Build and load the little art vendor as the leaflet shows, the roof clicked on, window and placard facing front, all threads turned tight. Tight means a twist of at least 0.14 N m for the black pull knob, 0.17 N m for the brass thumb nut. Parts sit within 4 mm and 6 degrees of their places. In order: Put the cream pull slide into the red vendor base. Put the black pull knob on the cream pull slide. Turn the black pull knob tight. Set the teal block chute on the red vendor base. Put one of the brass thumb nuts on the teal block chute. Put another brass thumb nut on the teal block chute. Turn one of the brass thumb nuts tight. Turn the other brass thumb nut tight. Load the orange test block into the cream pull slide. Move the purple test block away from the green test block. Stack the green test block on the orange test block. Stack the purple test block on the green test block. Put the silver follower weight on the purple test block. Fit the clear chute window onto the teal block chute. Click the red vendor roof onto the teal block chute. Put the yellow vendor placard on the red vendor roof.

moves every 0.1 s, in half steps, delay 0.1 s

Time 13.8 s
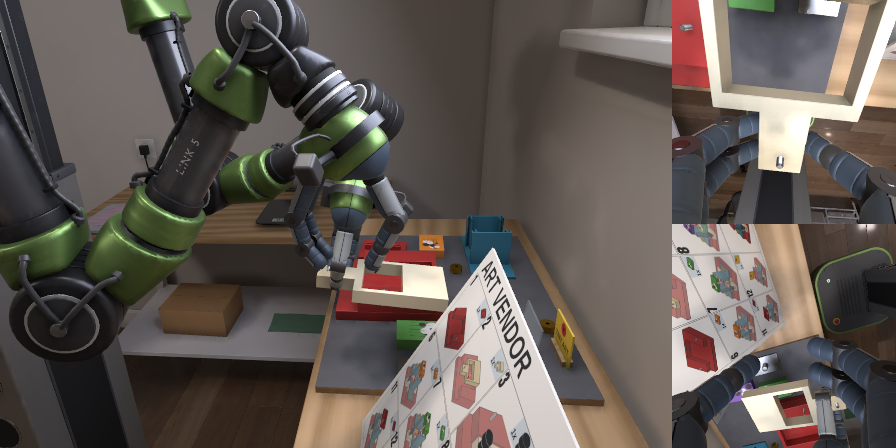C523 R500560363500600500406500533039t500472646i512527647m488527647e427569361 L497590405479598503488500401029t500522643i512476646m488476646e441568460

L498560500
L498544500
L498524500
hold
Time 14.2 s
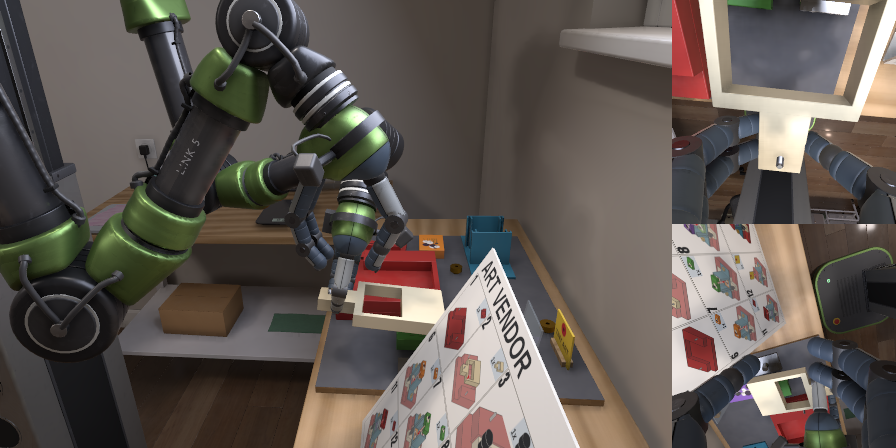C523 R500560363500600500406500533039t500472646i512527647m488527647e427569361 L497599405478598503487500401029t500522643i512476646m488476646e439569461

L498502502
Lt500470487i500528488m500530488
hold
L500498500500500498500
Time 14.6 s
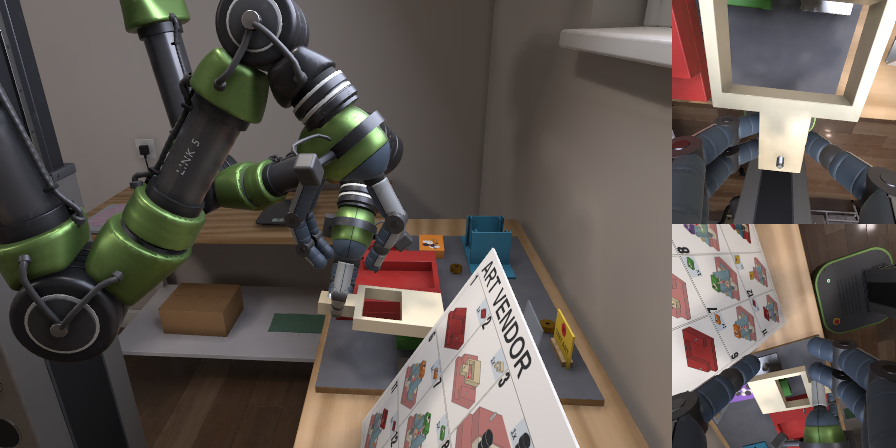C523 R500560363500600500406500533039t500472646i512527647m488527647e427569361 L497600405479598503487500401029t500522644i512476646m488476646e438569461

hold
L498498500 B500503500
B500513500
B501527500
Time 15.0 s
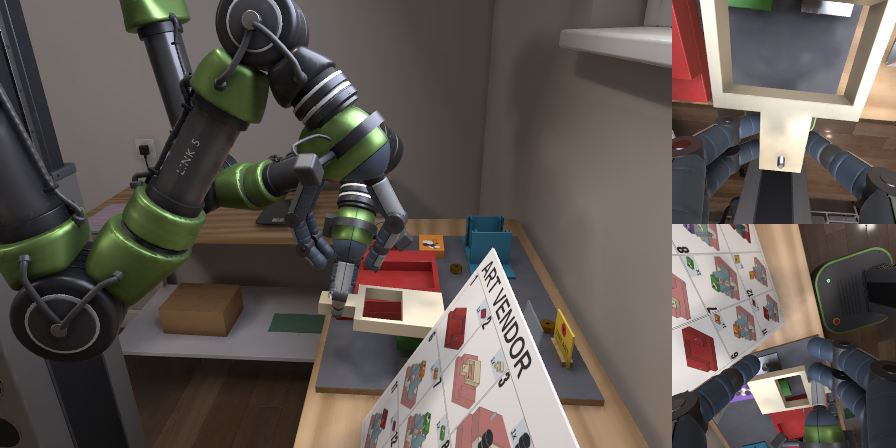C523 R500560363500600500406500533039t500472646i512527647m488527647e427569362 L497600406479598503487500401029t500523644i512476646m488476646e438569462

B502541499
B502551499
B502558499
B501561500
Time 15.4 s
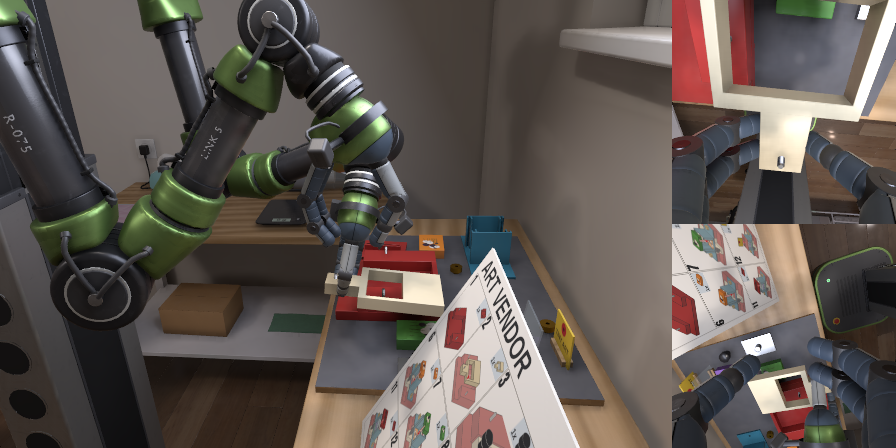C523 R504560385500600500406500533039t500472646i512527647m488527647e431569383 L500600427479598503487500401029t500523644i512476646m488476646e441569483

B502560500
B502554499
B502545499
B500533499
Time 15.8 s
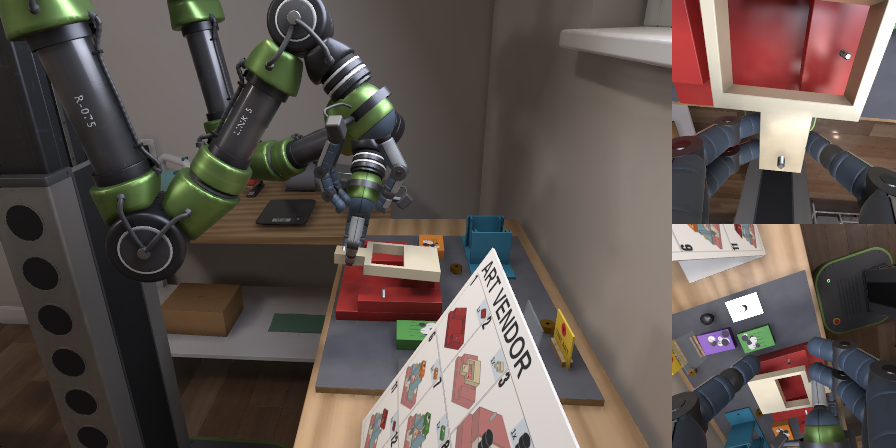C523 R507560406500600500406500533039t500472646i512527647m488527647e433569401 L504600448479598502487500401029t500523644i512476646m488476646e444569501

B500520500
hold
hold
hold
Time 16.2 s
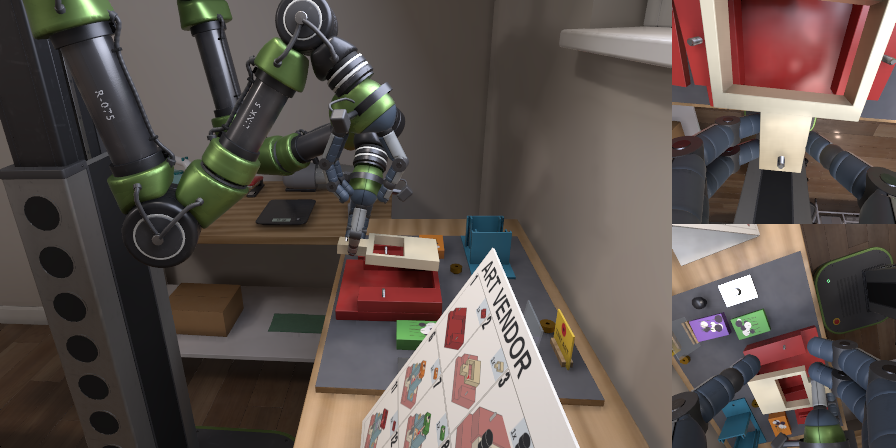C523 R508560413500600500406500533039t500472646i512527647m488527647e434569411 L505600455479598502487500401029t500523644i512476646m488476646e446569511

hold
L499498506
hold
hold
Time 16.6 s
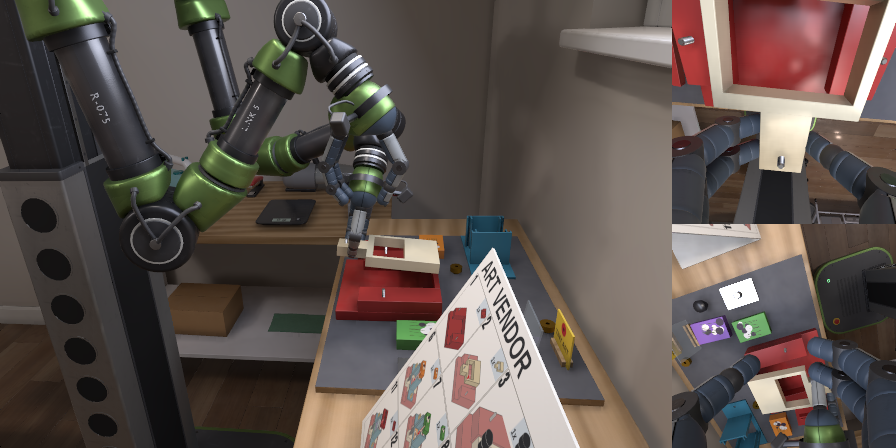C523 R508560411500600500406500533039t500472646i512527647m488527647e435569410 L505600454479598503487500401029t500523644i512476646m488476646e446569510

hold
hold
hold
hold
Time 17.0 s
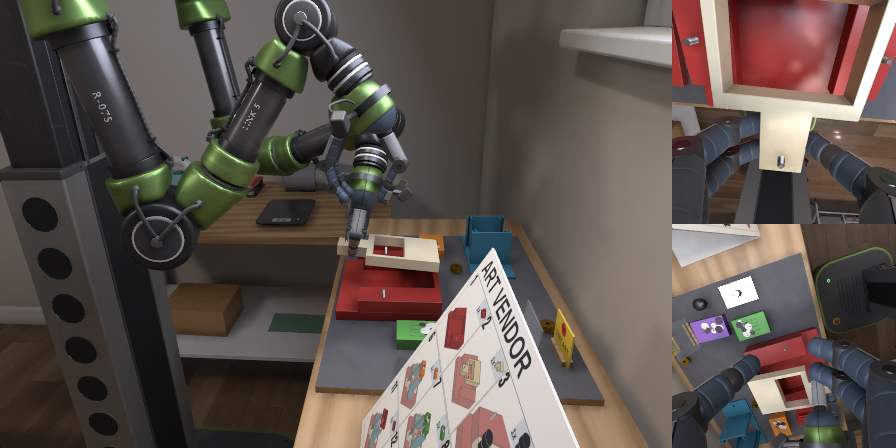C523 R508560412500600500406500533039t500472646i512527647m488527647e435569410 L505600454479598503487500401029t500523644i512476646m488476646e446569511

hold
L494512503
L492526505
L490538505
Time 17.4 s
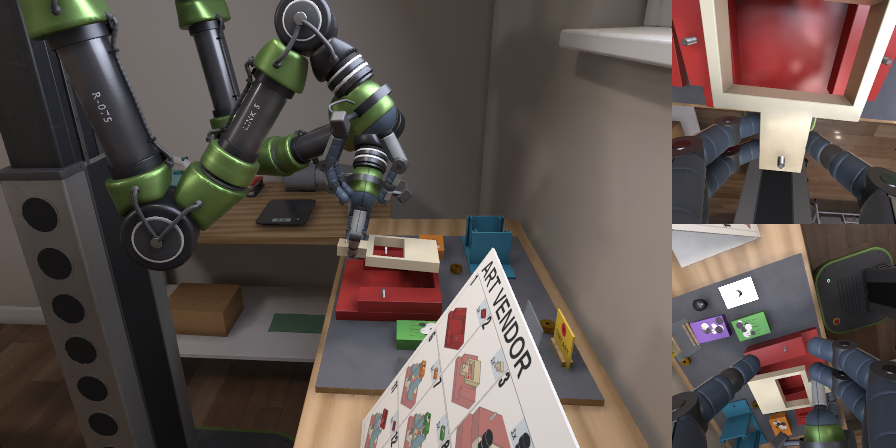C523 R508560412500600500406500533039t500472646i512527647m488527647e435569410 L504602455479598503487500401029t500523644i512476646m488476646e445569511

L492536503
L494526501
hold
hold
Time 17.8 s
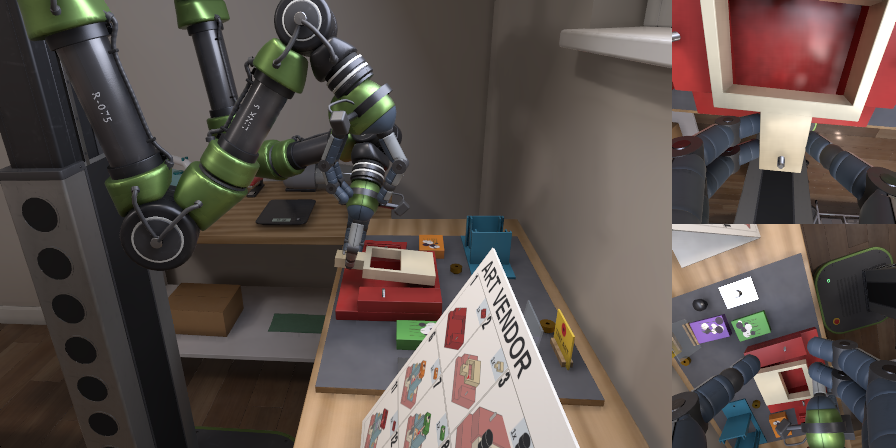C523 R508560412500600500406500533039t500472646i512527647m488527647e435569410 L503607455479598503487500401029t500523644i512476646m488476646e443569512

hold
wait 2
L496504500501498492500
L494510499501498488500
L490516501501498484500
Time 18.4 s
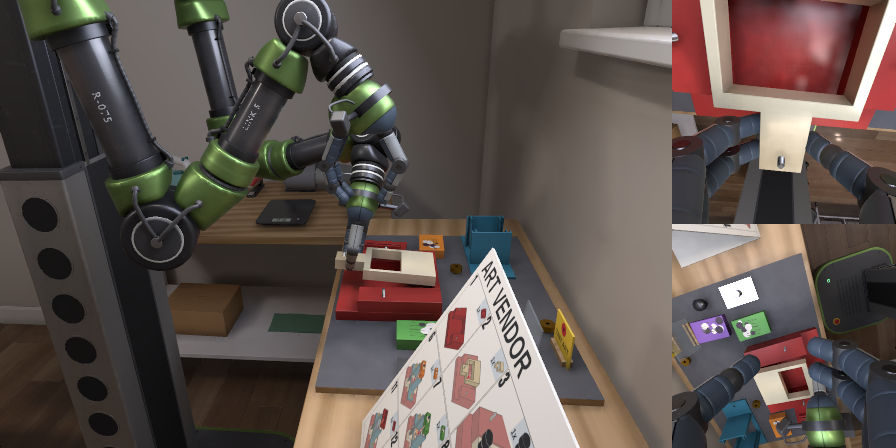C523 R508560412500600500406500533039t500472646i512527647m488527647e435569410 L503607455481598503487501401029t500523644i512476646m488476646e443569512

L490518501499500484500
L492520501
L496520502
L498526502
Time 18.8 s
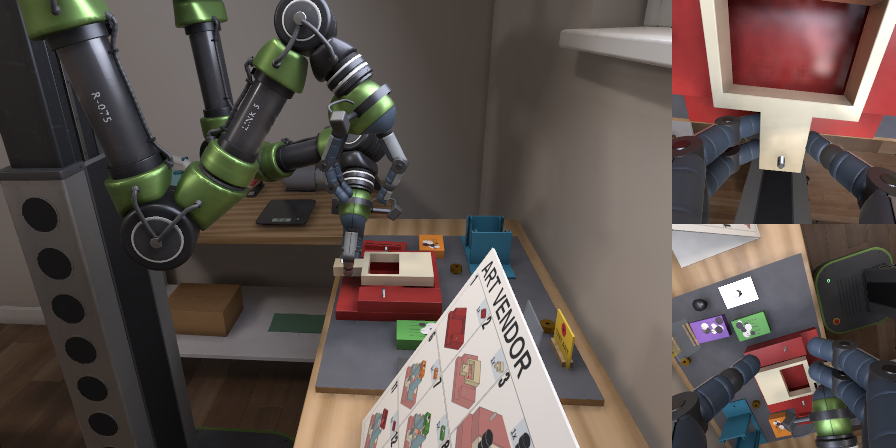C523 R508560412500600500406500533039t500472646i512527647m488527647e435569410 L502611455488599503488502401029t500523644i512476646m488476646e438570515

L500532500
L502528500
L504516500
hold
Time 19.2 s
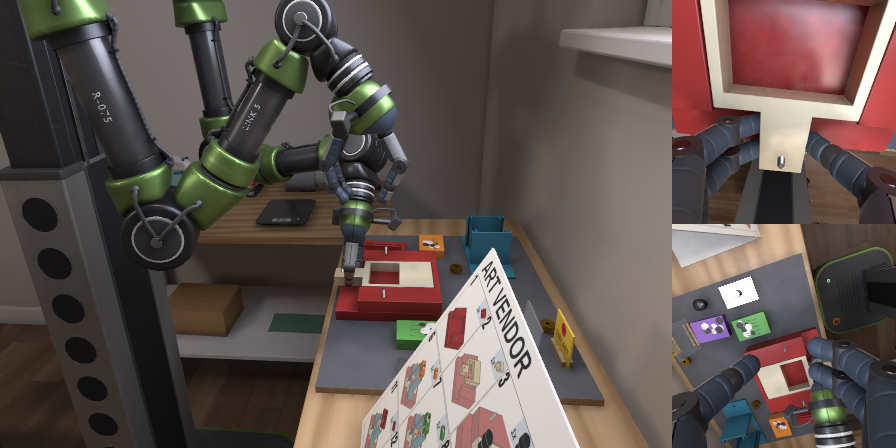C523 R508560412500600500406500533039t500472646i512527647m488527647e435569410 L502616455488599503488502401029t500523644i512477646m488476646e437570515

hold
hold
hold
R508510495 L500500500t500484495i500515495m500515495
R523524488 Lt500501500i500501500m500501500
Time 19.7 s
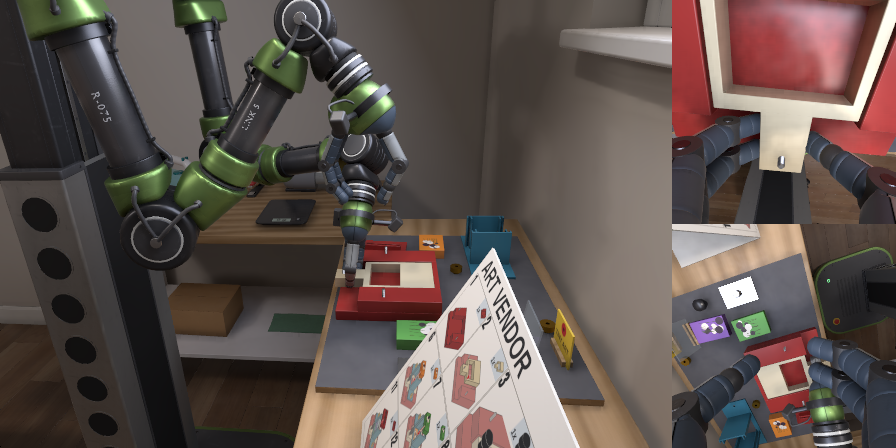C523 R508560412500600500406500533039t500472646i512527647m488527647e435569410 L503616455488599503488502401030t500523644i512477646m488477646e438570515

R548550474 Lt500501500i500499500m500499500
R572570462 Lt500502500i500497500m500497500
R588588454 Lt500502500i500496500m500496500
R597598448 Lt500505500i500494500m500494500
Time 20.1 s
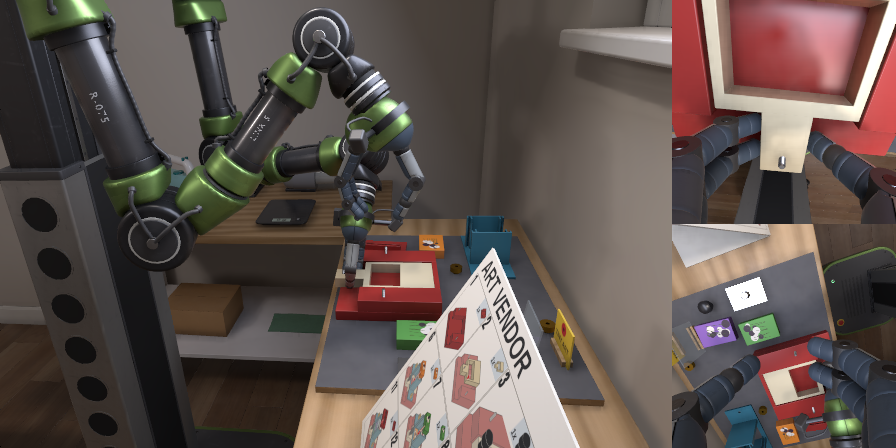C523 R515567408499600500406499533039t500472646i512527647m488527647e435569409 L503616455489599503488501401034t500526644i512475646m488475646e438570515

R601602449 Lt500507501
R601602447 L498496500t500505501i500495500m500496501
R601602447 L496486500i500497500
R599602447 L498468502
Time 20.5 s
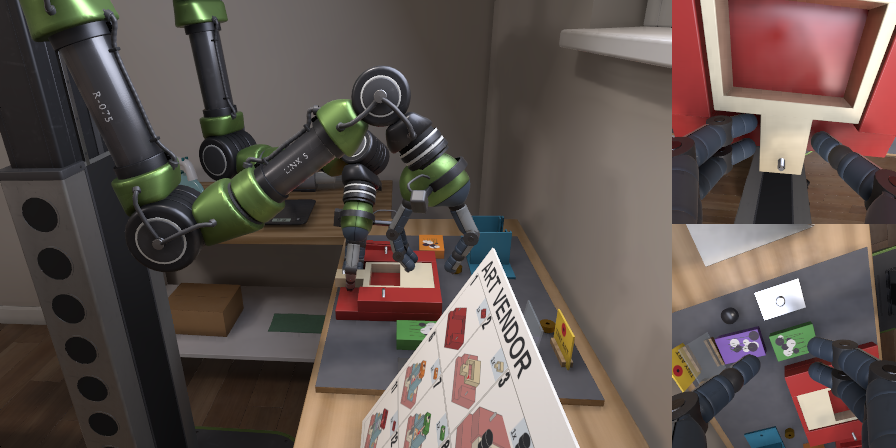C523 R532584399499600500406499533039t500472646i512527647m488527647e439568408 L503616455489599503488501401046t500532645i512469646m488469646e438570515

R588602454 L500440504500498500500
R569598464 L503418512500496500500t500505500i500496500m500496500
R542582478 L516422546500484496500t500513500i500488500m500488500
R519562492 L531440581499472492500t500521500i500480500m500480500
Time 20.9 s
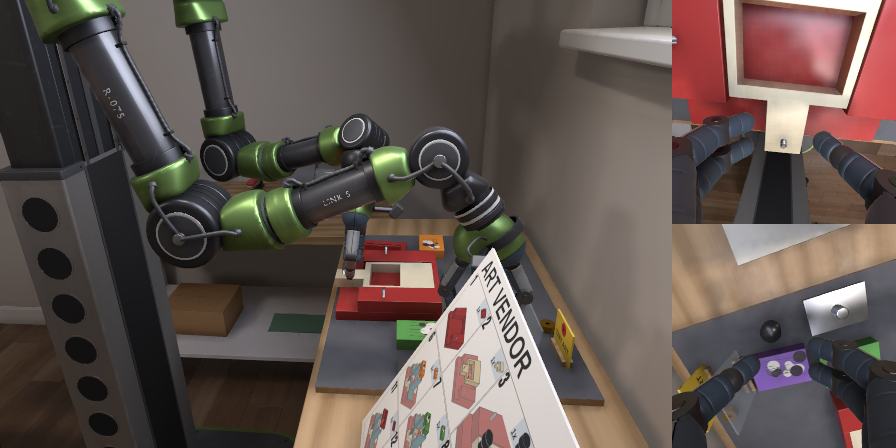C523 R549604390499600500406499533039t500472646i512527647m488527647e449565405 L504606456489599502489501401051t500535645i512466646m488466647e438570515

R504536498 L542462614499462490500t500525500i500475500m500475500
L547474627499458488500i500481500
L547484627501458488500m500489499
L546488617501462488500
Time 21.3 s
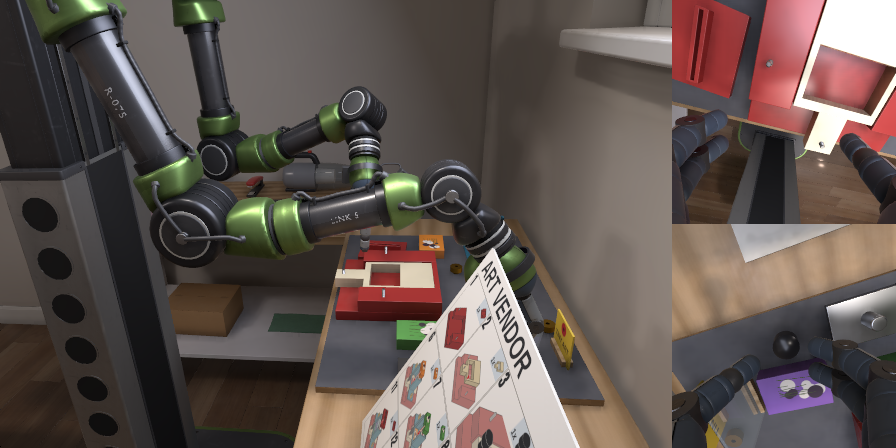C523 R551611390500600500406500533039t500472646i512527647m488527647e449565405 L510599472494600500508500400098t500558646i512443647m488443647e434570517

L536492590503470492500
L525494560503480494500
L513496531502488496500
L505498514
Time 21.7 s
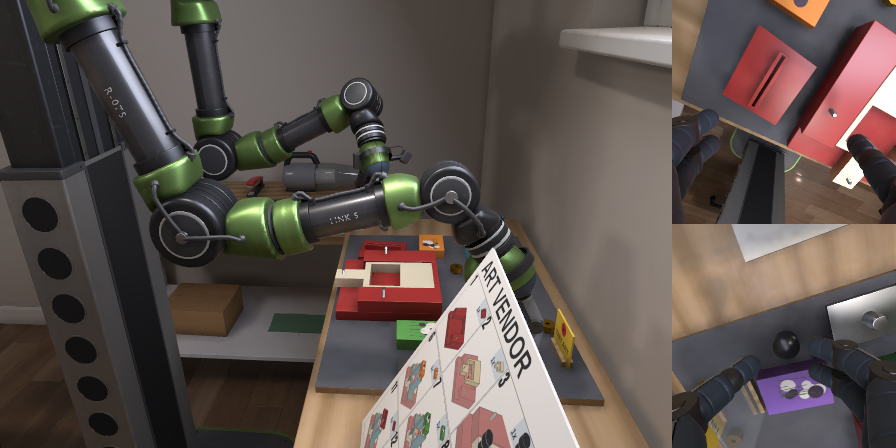C523 R551611390500600500406500533039t500472646i512527647m488527647e449565405 L517598489499600499528500404105t500562645i512440647m488439646e432570518

hold
hold
hold
hold
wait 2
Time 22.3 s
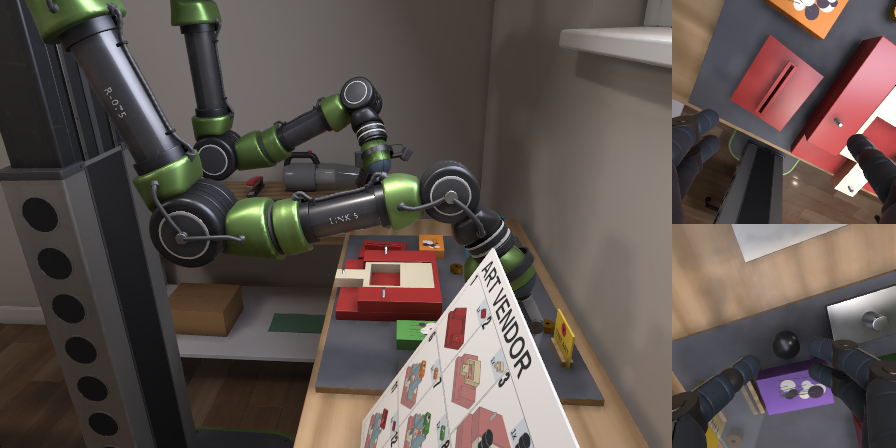C523 R551611390500600500406500533039t500472646i512527647m488527647e448565405 L518598490500600500530500404105t500562645i512440647m488439646e432570518

R500498500 L498500500
hold
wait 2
R498514500
R496530502
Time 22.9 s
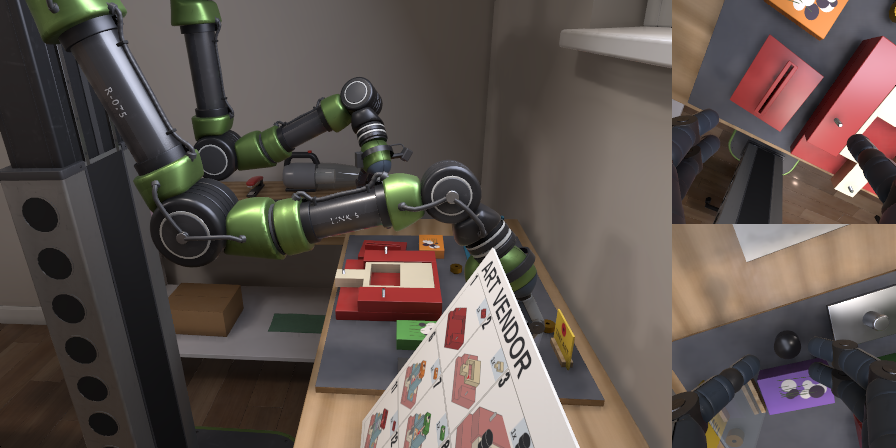C523 R551611390500600500406500533039t500472646i512527647m488527647e449565405 L518598490500600500530500404105t500562645i512440647m488439646e432570518

R496544502500498500500
R496544502
R496530502
hold
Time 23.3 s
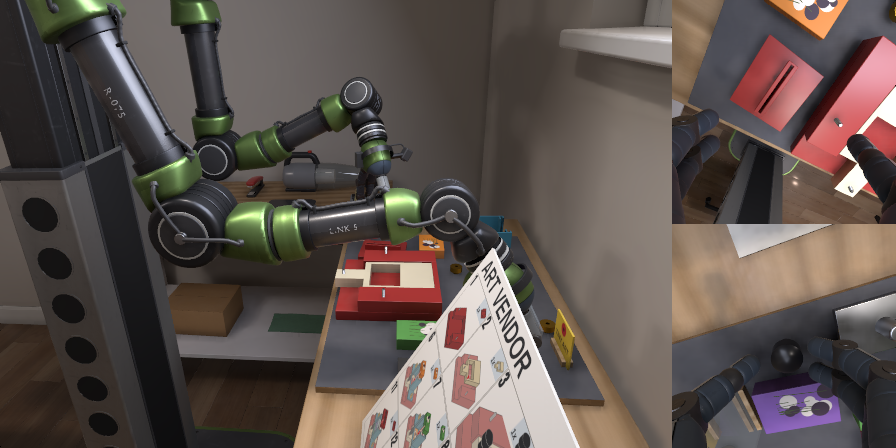C523 R550619390500600500405499532039t500472646i512527647m488527647e448565405 L518598490500600500530500404105t500562645i512440647m488439646e432570518

hold
Rt500505500i500496500m500496500
Rt500511500i500489500m500489500
Rt500505499i500497500m500497500
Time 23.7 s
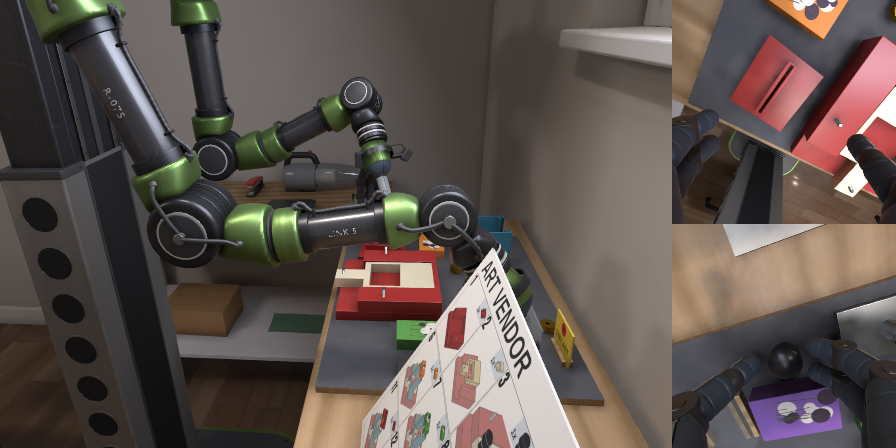C523 R550619390500600500405500532035t500474646i512526647m488526647e448566405 L518598490500600500530500404105t500562645i512440647m488439646e432570518

Rt500503500i500498500m500498500
Rt500501500i500499500m500499500
Rt500508498i500493499m500493499
Rt500503500i500497500m500497500
Rt500503499i500498499m500498499
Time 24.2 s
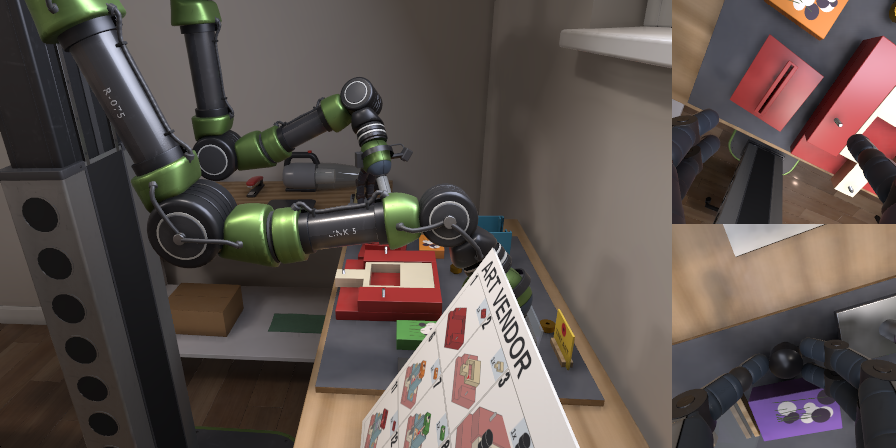C523 R550619390500600500405500532023t500480645i512520646m488520646e448566405 L518598490500600500530500404105t500562645i512440647m488439646e432570518

Rt500508497i500493497m500495498
R498500500t500510496i500492497m500493498
hold
Rt500509497i500491498
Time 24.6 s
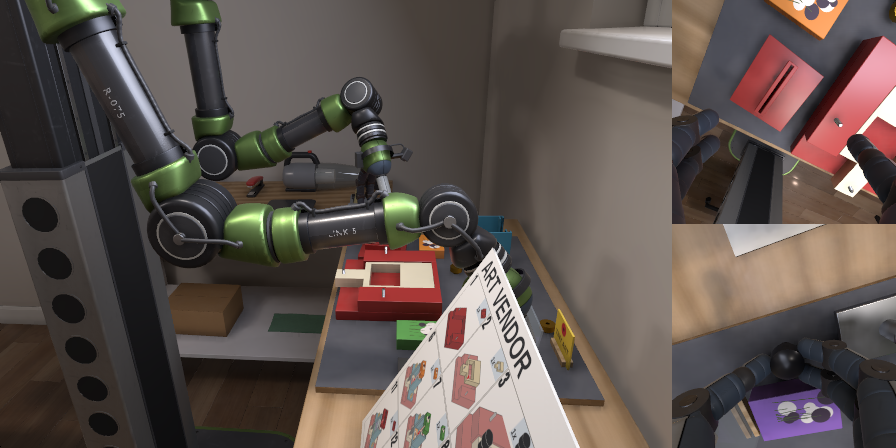C523 R550619390500600500405500532019t500483644i512519646m488518646e448566405 L518598490500600500530500404105t500562645i512440647m488439646e432570518

hold
Rm500494498
hold
hold
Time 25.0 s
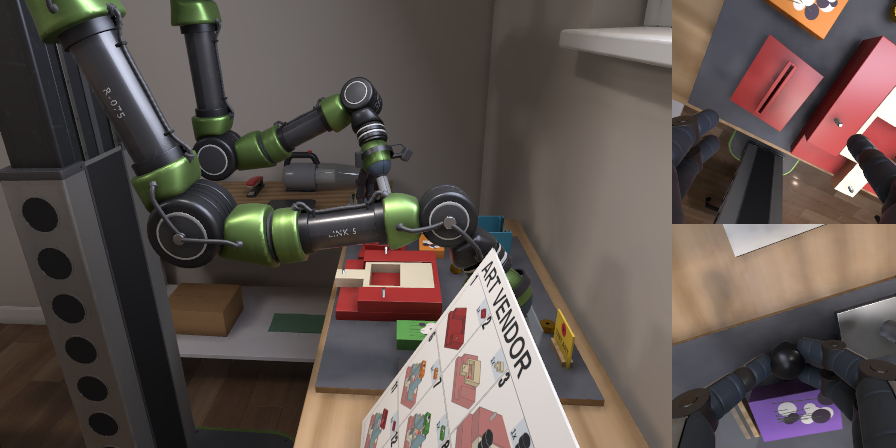C523 R550619390500600500405500532019t500483644i512519646m488518646e448566405 L518598490500600500530500404105t500562645i512440647m488439646e432570518

R498482502
R493466505500498500500
R477448528500492500500
R455444556500482500500
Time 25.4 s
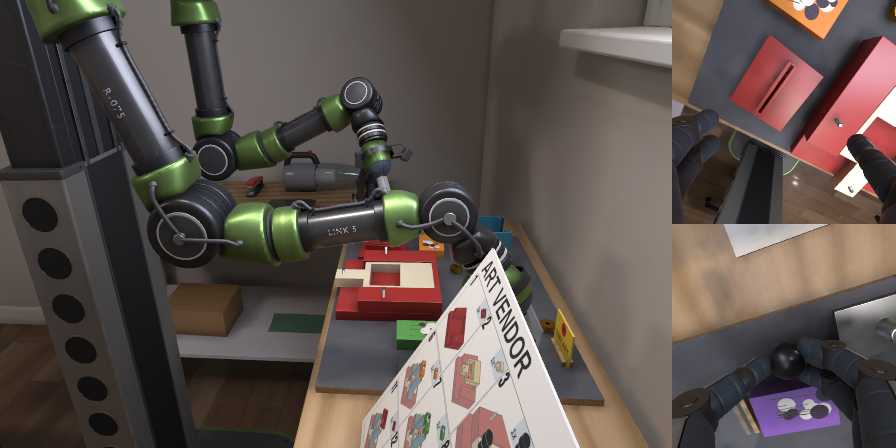C523 R550617390500600500405500532019t500483644i512519646m488518646e448566405 L518598490500600500530500404105t500562645i512440647m488439646e432570518

R432450588500474500500
R414462607500468500500t500510497i500490497m500492498
R407470616500466500500t500511496i500489496m500491497
R407474618502464500500t500513495i500488495m500490496
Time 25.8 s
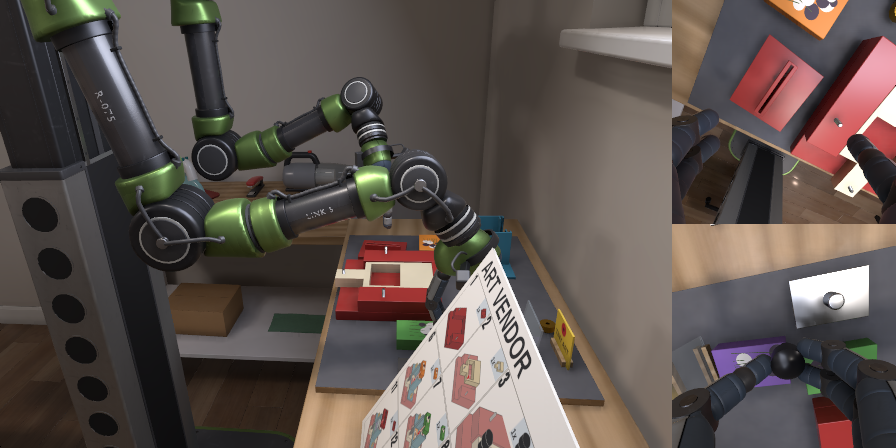C523 R541608403500600500402500520018t500483644i512519646m488518646e438568408 L518598490500600500530500404105t500562645i512440647m488439646e431570518

R407474618502464500500
R407476618502464500500
R407476618502464502500i500488496
R407476620502464502500
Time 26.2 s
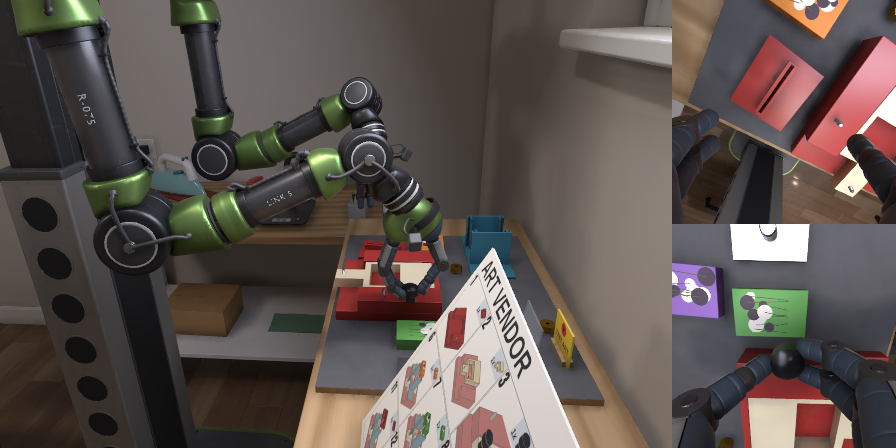C523 R525604423501600500400501498018t500483644i512518646m488517646e424570409 L518598490500600500530500404105t500562645i512440647m488439646e432570518

R405474620502462502500
R407476618500462500500
R414490609500466500500
R428508592500472500500
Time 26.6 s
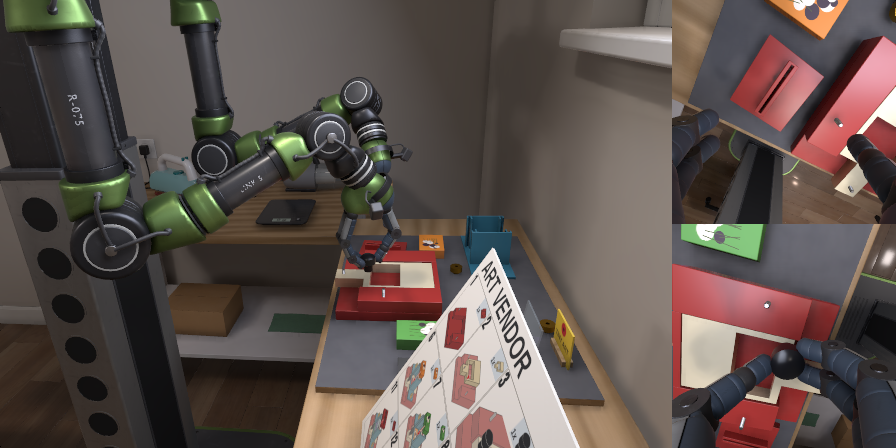C523 R509600444500600500403500476018t500483644i512518646m488517646e416570407 L518598490500600500530500404105t500562645i512440647m488439646e432570518

R453526560502482502500
R475536530
R491528509t500508497i500492497m500494498
hold
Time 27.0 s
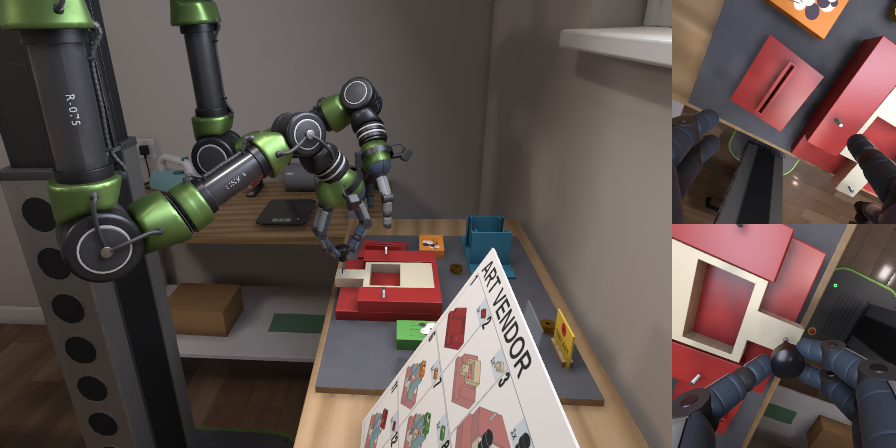C523 R499603456500600499407500464018t500483644i512518646m488517646e413570404 L518598490500600500530500404105t500562645i512440647m488439646e432570518

hold
R498500500 L498498500
hold
hold
R502504498502500502500
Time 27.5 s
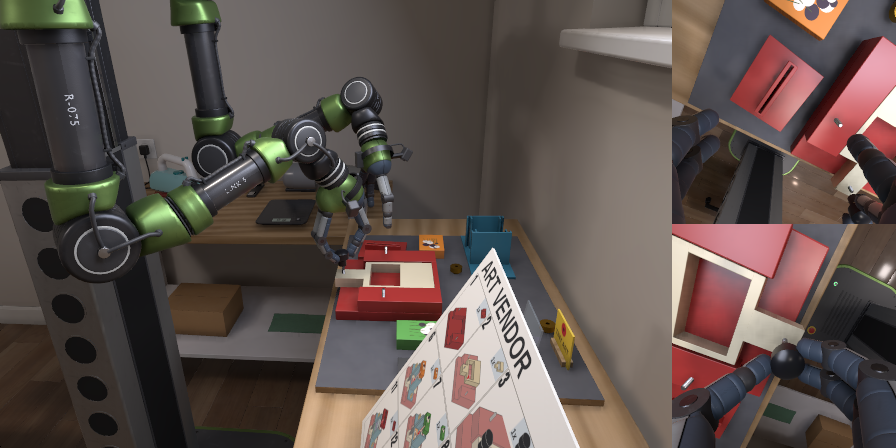C523 R499605456500600500407500464018t500483644i512519646m488517646e413570404 L518598490500600500530500404105t500562645i512440647m488439646e432570518

R504510496501500506500
R504514496
R500514498
R498514500
